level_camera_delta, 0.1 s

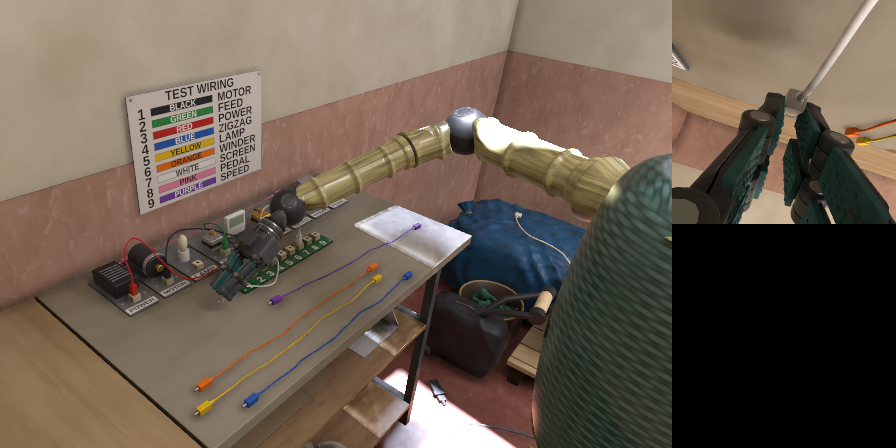R -189 702 923, -53 54 -65, 80 5 -60, 12. Base. Camera 773, 4 50 87, 100 -7 0

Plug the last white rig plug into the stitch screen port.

R504471513515489501488 B500500500
